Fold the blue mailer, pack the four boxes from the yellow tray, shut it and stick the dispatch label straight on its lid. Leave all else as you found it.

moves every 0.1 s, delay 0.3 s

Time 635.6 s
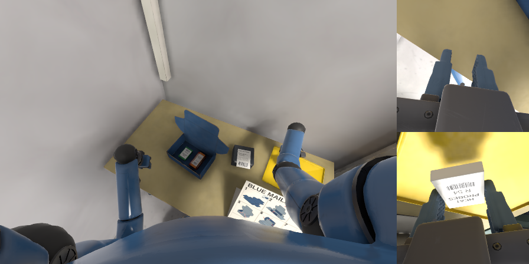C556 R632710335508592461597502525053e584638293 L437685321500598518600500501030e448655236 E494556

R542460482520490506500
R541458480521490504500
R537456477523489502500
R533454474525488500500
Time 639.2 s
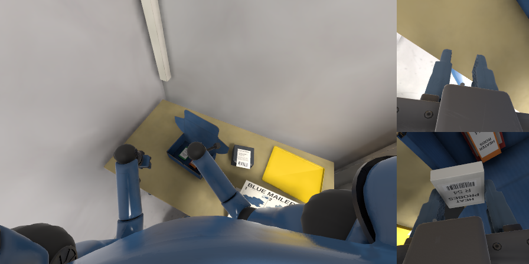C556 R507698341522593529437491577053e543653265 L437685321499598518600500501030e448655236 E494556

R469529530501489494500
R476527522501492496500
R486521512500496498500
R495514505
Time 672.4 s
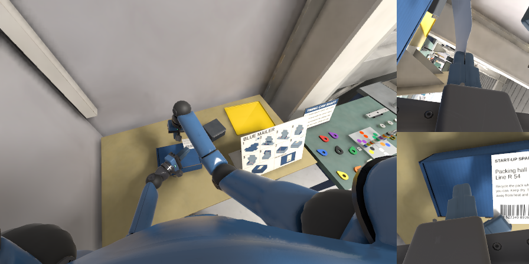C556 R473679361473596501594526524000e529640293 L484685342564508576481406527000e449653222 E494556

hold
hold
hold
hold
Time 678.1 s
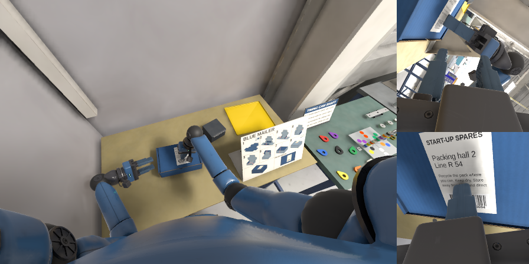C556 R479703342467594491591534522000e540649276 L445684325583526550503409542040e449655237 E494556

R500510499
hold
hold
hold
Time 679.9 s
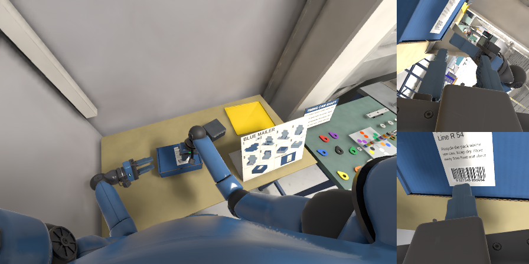C556 R484690337467594493591534523013e542651273 L445684326583526550503409542040e449655238 E494556

R550475513502500500500
R532485508
R511495503
hold
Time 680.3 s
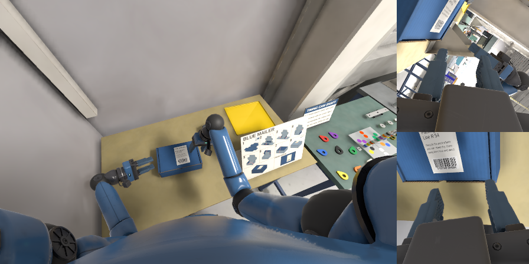C556 R505677343466594496591534524059e547651274 L445684326583526550503409542040e448655238 E494556

hold
hold
hold
hold
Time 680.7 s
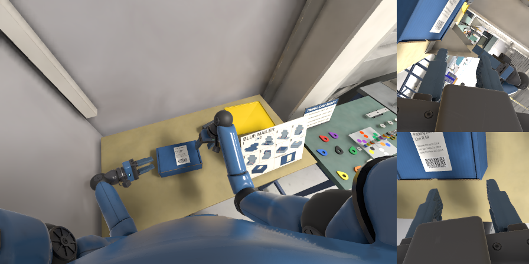C556 R508676344466594496591534524059e548651275 L445684326583526550503409542040e449655238 E494556

R501501500
hold
hold
hold
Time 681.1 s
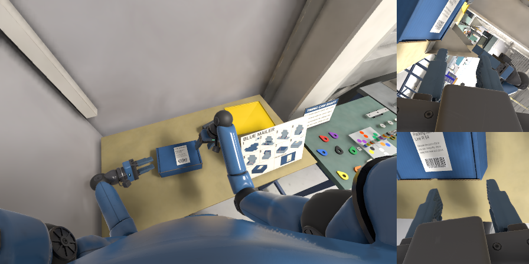C556 R507676344466594496591534524059e548651275 L445684326583526550503409542040e448655238 E494556

hold
hold
hold
hold
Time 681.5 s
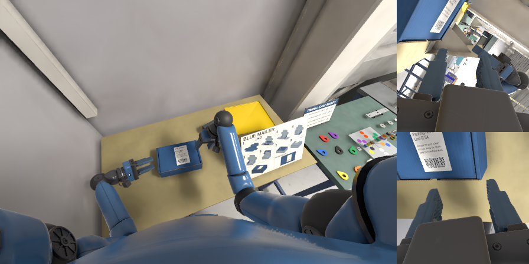C556 R508676344466594496591534524059e548651275 L445684326583526550503409542040e449655238 E494556

hold
hold
hold
hold
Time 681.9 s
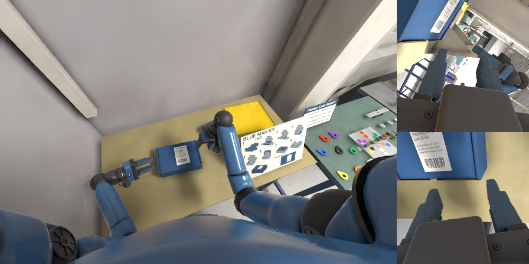C556 R508676344466594496591534524059e548651275 L445684326583526550503409542040e449655238 E494556

hold
hold
hold
hold
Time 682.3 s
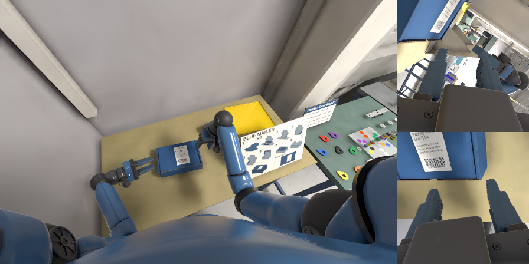C556 R508676344466594496591534524059e548651275 L445684326583526550503409542040e449655238 E494556

done
